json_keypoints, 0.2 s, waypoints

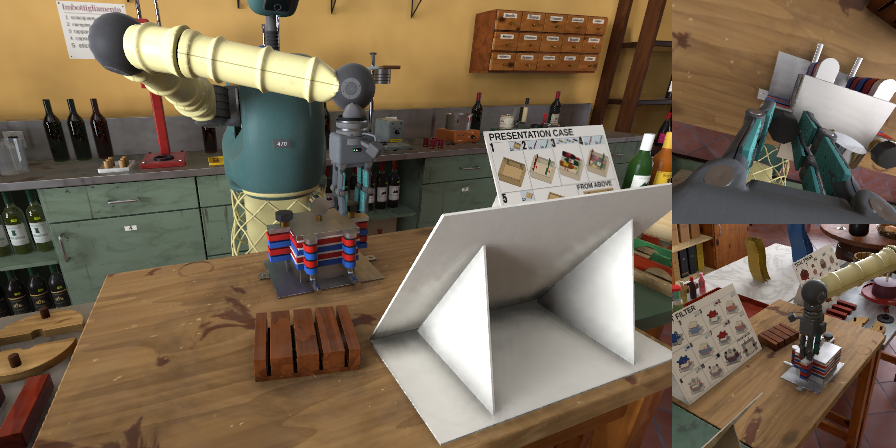R 742 89 143, -1 0 -100, 11 -99 0, 34. Base. Camera 1468 -117 388, -91 22 -36, 23 97 0
{"arm": {"points": [743.5, 89.3, 262.5, 739.3, 116.4, 142.6, 745.3, 62.5, 142.4]}, "base": [0.0, 0.0, 0.000]}

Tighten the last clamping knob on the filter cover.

{"arm": {"points": [743.5, 89.8, 263.5, 750.1, 109.7, 143.2, 735.0, 67.2, 143.8]}, "base": [-0.1, 0.0, 0.000]}
